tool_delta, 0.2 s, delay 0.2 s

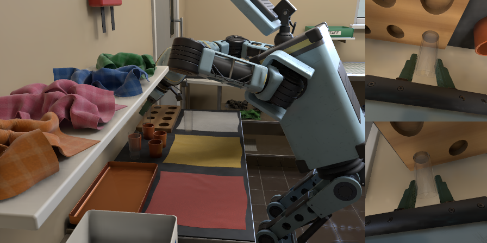R -132 417 1516, -57 82 9, -15 0 -99, 38. L -159 419 1291, -56 81 15, -25 0 -97, 38. Base. Camera 498, 0 34 94, 100 1 0

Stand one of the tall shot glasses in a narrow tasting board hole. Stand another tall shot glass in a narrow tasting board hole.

R503500504500500500495 L502500504500500500494 B500500500
